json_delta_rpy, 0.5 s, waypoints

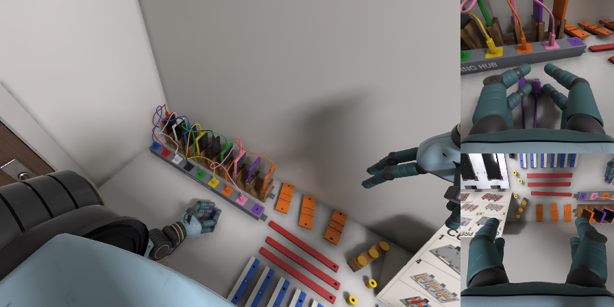R 453 -110 427, 0 0 -100, 0 100 0, 112, tips 19 -66 131, 19 66 131, -19 66 131, -19 -66 131. L 352 285 33, 91 -22 -36, -24 -97 0, 19, tips 19 18 132, 19 -17 131, -19 -17 131, -19 17 131. Base. Camera 115 44 773, 52 36 -78, 57 -82 0

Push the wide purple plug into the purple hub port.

{"right": {"position": {"x": 0.1, "y": 0.0, "z": -0.2}, "rotation": {"roll": 0.1, "pitch": 0.0, "yaw": 0.0}}, "left": {"position": {"x": -2.9, "y": -6.6, "z": -6.4}, "rotation": {"roll": 0.0, "pitch": 0.3, "yaw": -0.1}, "grip": 0.18, "thumb": {"thumb_x": 0.0, "thumb_y": 0.3, "thumb_z": 0.1}, "index": {"index_x": 0.0, "index_y": -0.4, "index_z": 0.4}, "middle": {"middle_x": 0.0, "middle_y": -1.4, "middle_z": 1.0}, "ring": {"ring_x": 0.0, "ring_y": 0.1, "ring_z": 0.7}}}
